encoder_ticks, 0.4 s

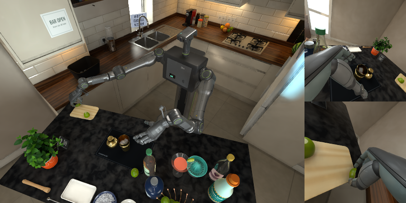R joints 68 36 25 16 -59 -3, 909 -577 29, -1 -17 -98, 97 -24 3, 26, tips 18 26 148, 18 87 149, 8 52 84, -12 49 75, -26 47 67. L joints 54 27 95 -134 84 -117, 805 171 240, 19 -77 -61, -97 -25 2, 114, tips 18 13 147, 25 -124 148, 5 -125 149, -15 -125 145, -33 -123 122. Torso joints 773. Camera 1159 586 1097, -51 -45 -73, -66 75 -1
2822,2458,2327,2225,1375,2014,26,18,26,148,18,87,149,8,52,84,-12,49,75,-26,47,67,2665,2356,3128,525,3006,718,114,18,13,147,25,-124,148,5,-125,149,-15,-125,145,-33,-123,122,773

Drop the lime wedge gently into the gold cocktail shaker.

2831,2461,2286,2232,1406,1999,44,18,13,148,18,99,149,8,52,87,-12,48,78,-25,47,71,2665,2356,3128,525,3006,717,114,18,13,147,25,-124,148,5,-124,149,-15,-125,145,-33,-123,122,773
